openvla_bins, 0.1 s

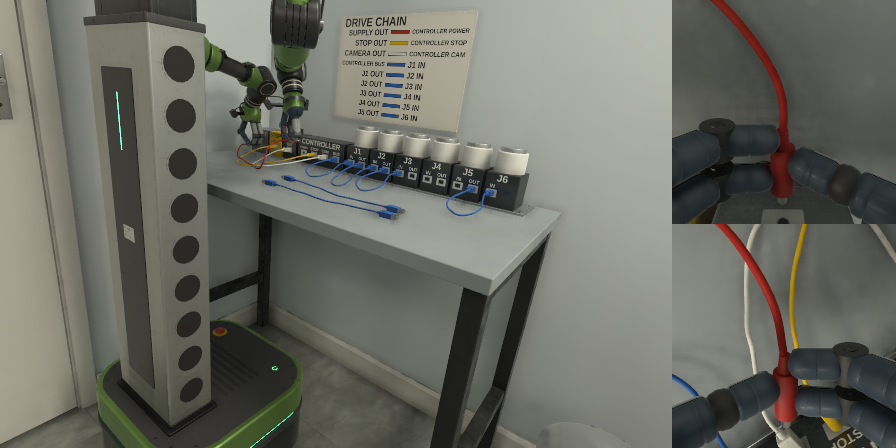R -139 -247 1202, -12 86 49, -39 -49 78, 5, tips 0 -11 126, 12 11 130, -12 12 130. L -311 -282 1422, -9 94 32, -73 -28 63, 5, tips 0 11 127, 12 -11 129, -12 -12 130. Base. Camera 1062, 8 -94 -32

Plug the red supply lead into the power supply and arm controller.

128 128 128 128 128 128 0 128 128 128 128 128 128 128 128 128 130 127 130 128 128 128 0 128 128 128 128 128 128 128 128 128 128 128 128
